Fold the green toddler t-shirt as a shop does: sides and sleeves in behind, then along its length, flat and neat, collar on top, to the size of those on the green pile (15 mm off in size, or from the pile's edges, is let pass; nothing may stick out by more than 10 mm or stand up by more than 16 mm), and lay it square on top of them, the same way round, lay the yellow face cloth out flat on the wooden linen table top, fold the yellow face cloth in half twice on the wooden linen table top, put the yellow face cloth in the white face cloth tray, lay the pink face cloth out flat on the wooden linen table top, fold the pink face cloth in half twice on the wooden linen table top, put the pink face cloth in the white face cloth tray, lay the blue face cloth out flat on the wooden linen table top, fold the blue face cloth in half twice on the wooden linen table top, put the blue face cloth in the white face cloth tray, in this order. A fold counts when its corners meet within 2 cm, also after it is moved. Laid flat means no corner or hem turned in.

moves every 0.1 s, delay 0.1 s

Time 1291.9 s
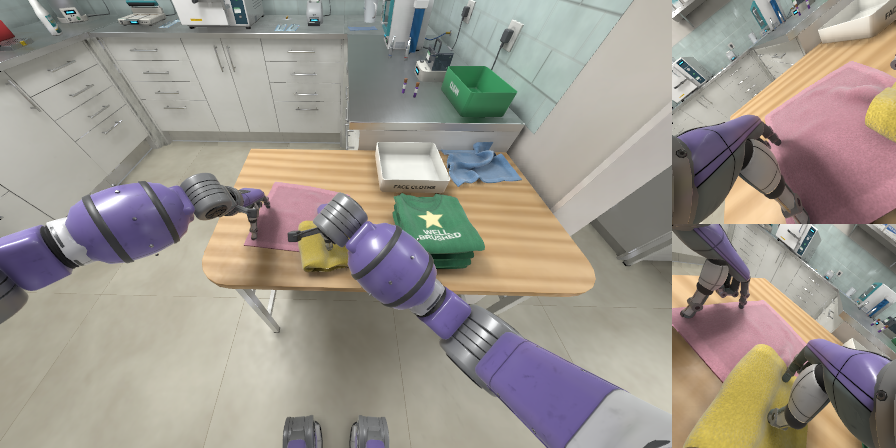C551 R489618335500600501488499599028t515517625i515576626m506543575r490540566e550593266 L441622352500600501485501401069t515510623i515396624m506457574r490460566e389556272 E500552

R500502500 L494502501t500502498
L492502502t499504498
L492501502
R500501501 L492501502
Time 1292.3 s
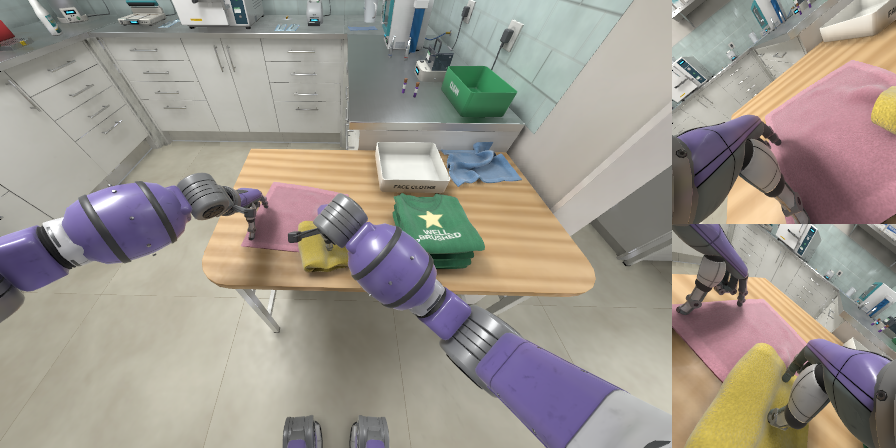C551 R489619335500600501488499599028t515517625i515576626m506543575r490540566e550594266 L438622353500600501485501401072t515513621i515397624m506457574r490460566e389556271 E500552

R500502501 L491502502i500499500
Rt500499499 L491502503t499501499
Rt499500499 L492501502
Rt499500499 L492501502i499501500
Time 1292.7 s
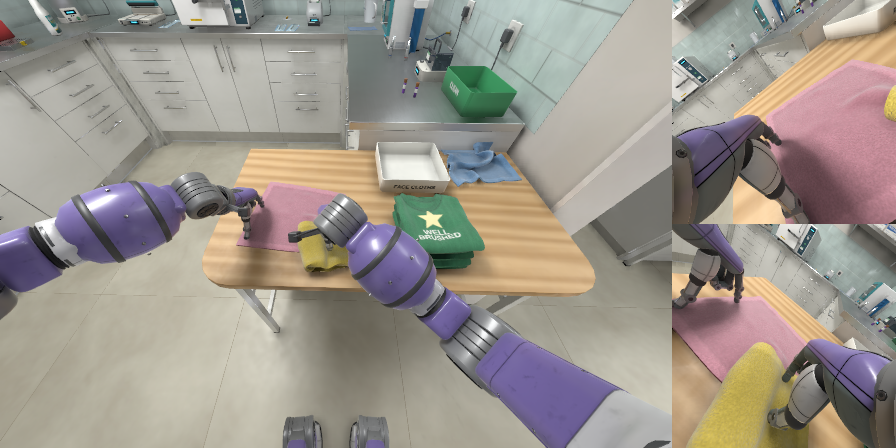C551 R489619335500600501488499599028t515517624i515576626m506543575r490540566e550594266 L435622354500600502485502401073t515514621i516397624m506457574r490460566e388555271 E500552

R499502500 L491502503t498501500i499502501
L491502503i499504501
R500502500 L492501502i500505501
Rt500500501 L494502501
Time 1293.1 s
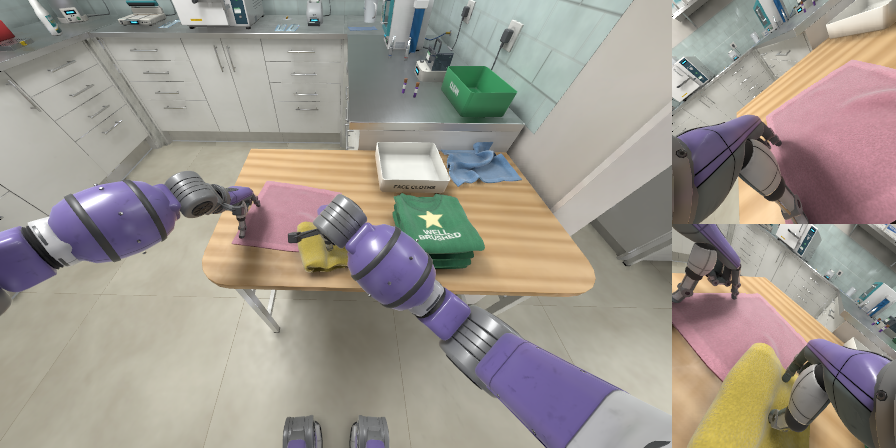C551 R489619335500600501488499599028t514517624i515576626m506543575r490540566e549594266 L432622355500600502485502401073t514515621i515398625m506457574r490460566e387555270 E500552

Li500504501
Lt500499500i499504501
R500501500 L499502500i499505501
Lt501499500
Li500505501
Lt501500500i500505501
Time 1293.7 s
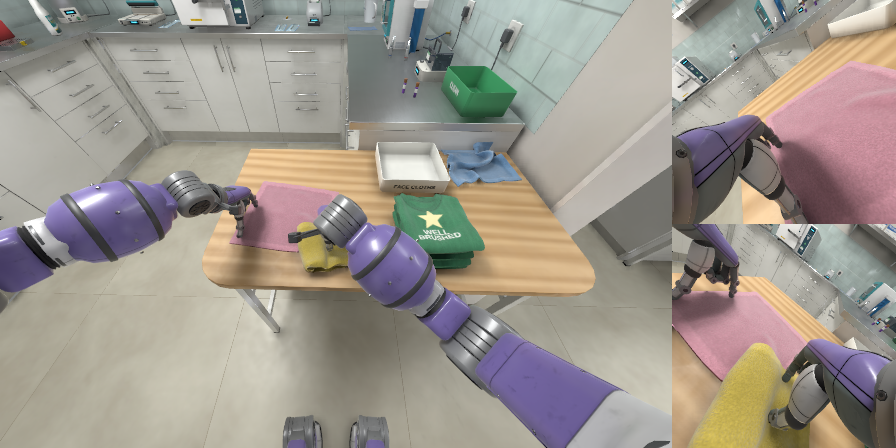C551 R489619335500600501488499599028t515517624i515576626m506543575r490540566e550594266 L431622355500600502485502401071t514515620i515402625m506457574r490460566e387554270 E500552

Li500506501
Rt501499500
Lt500499501i500506501
Lt500497503
Li501506502
Lt501495502
L500503499499501500500i501506501
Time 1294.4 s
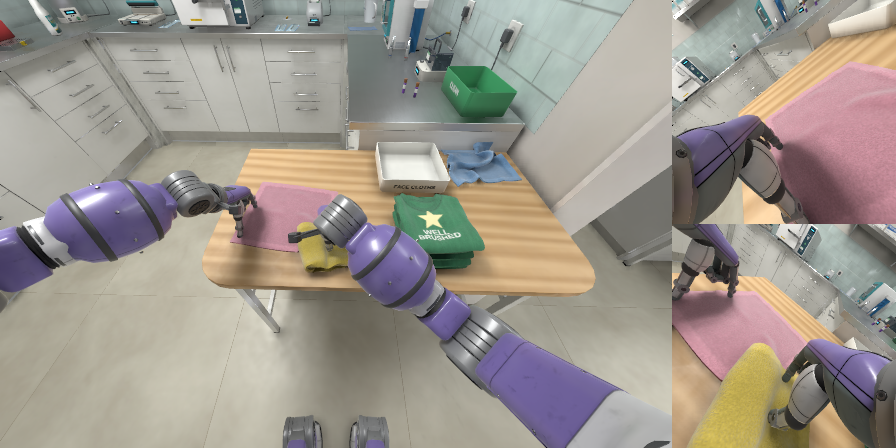C551 R489619335500600501488499599028t515517624i515576626m506543575r490540566e549594266 L431622355500600502485503401067t515513623i515405627m506457574r490460566e387554270 E500552

Lt501495501
Li500503500
Lt500497501
Li500501500
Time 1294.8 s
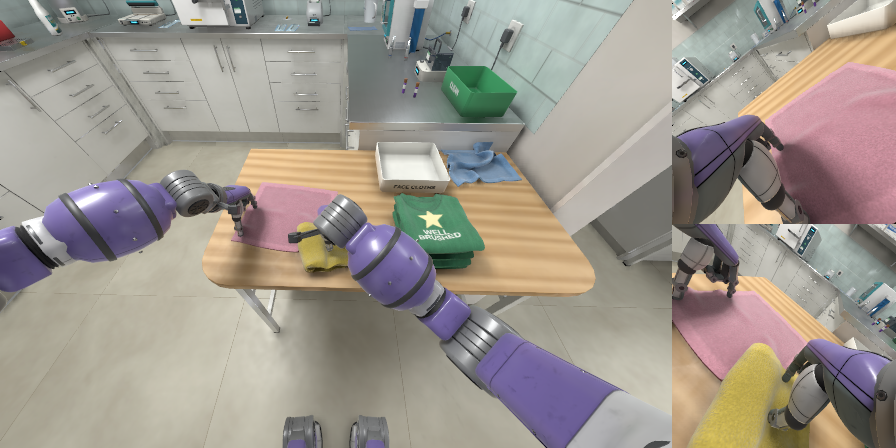C551 R489619335500600501488499599028t515517624i515576626m506543575r490540566e550594266 L431622355501600502484502401064t515510623i515407626m506457574r490460566e387554270 E500552

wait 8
Li501502501
Lt500499500
Rt500499500
Lt500498500i500501500
Lt500497500
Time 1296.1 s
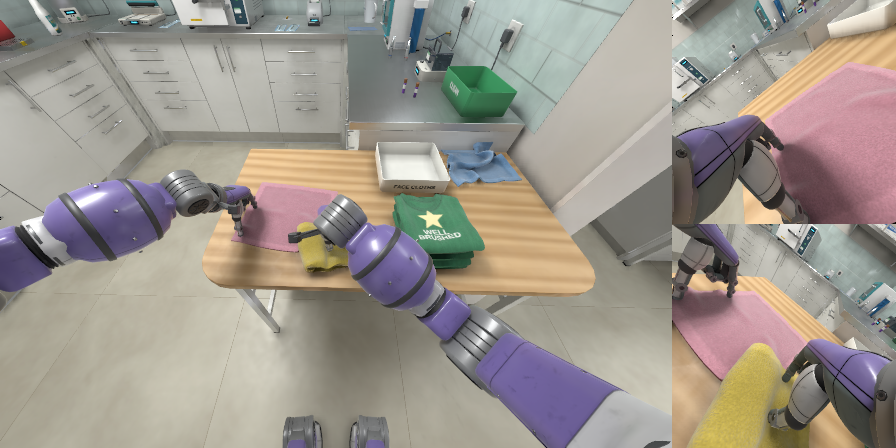C551 R489619335500600501488499599028t515517624i515576626m506543575r490540566e550594266 L431622355500600502484502401063t515510623i516407627m506457574r490460566e387554270 E500552

Lt500496501i500499500
hold
Li500499500
Li500498499
Li500497499
hold
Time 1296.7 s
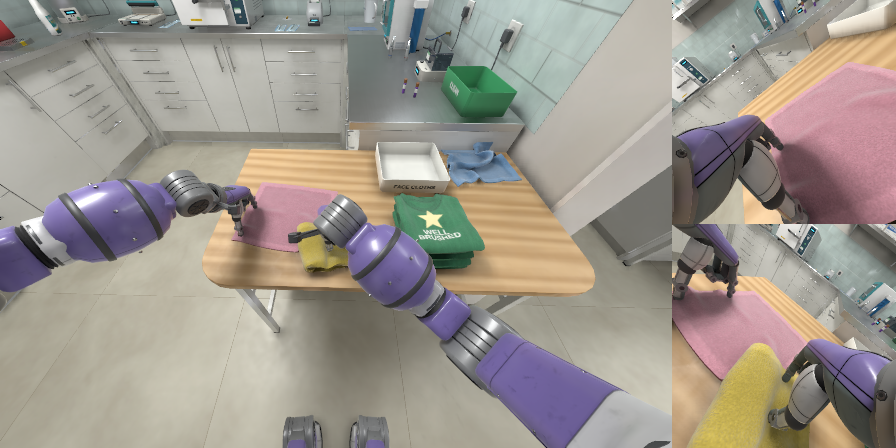C551 R489619335500600501488499599028t515517624i515576626m506543575r490540566e550594266 L431622355500600502484502401062t515508624i515406626m506457574r490460566e387554270 E500552

hold
hold
Lt501498500
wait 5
Li501500500
hold
hold
Li500501500
hold
Lt500498500
Rt501499501 Li500502501
R500499500 L501498500
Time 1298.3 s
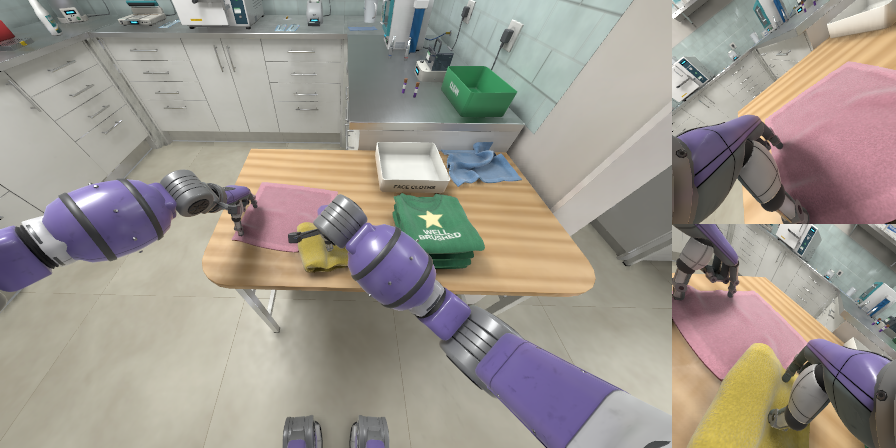C551 R489619335500600501488499599028t515517624i515576626m506543575r490540566e550594266 L431622355500600502484502401062t516507623i516404626m506457574r490460566e387554270 E500552

R500495500 L501490500i500503501
R500491501t500499500 L501482500501501500500t500497501i500505501
R500488500 L501478498503503499500t500500502i500497500
R500486500 L499479495505506499500t499494501
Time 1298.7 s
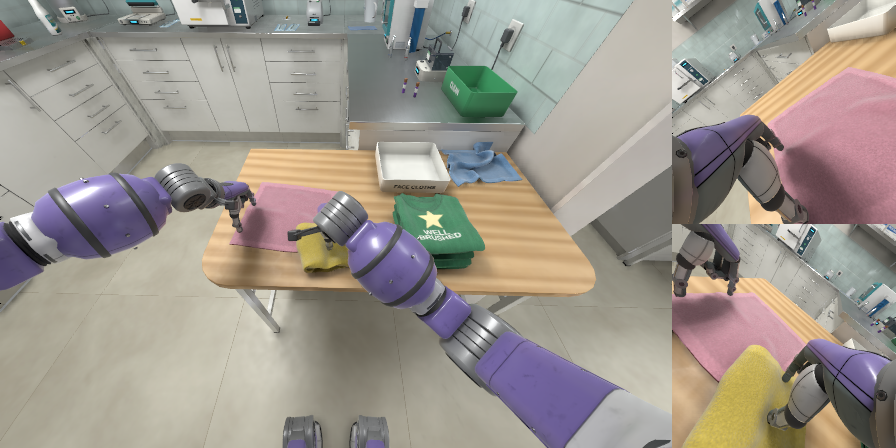C551 R489616335500600501488499599028t515516625i515576626m506543575r490540566e549593267 L431616355501600503482503402059t515505624i516407627m506457574r490460566e385552268 E500552

R499486500t500501500e502495509 L498480491506509498500t500490501i499500500m500500499r500500499
R501486500500498500500t500499500i500502500e506493510 L497482486507510498500t500499500i500498499m500499500r499500500
R504486499500496500500e510492510 L497483481508511497500t500498500i500504499m500500501r500500501
R508484498500495500500t500497500i500503500e514491509 L496485479509512497500t500494500i500507499m500500501r500500501
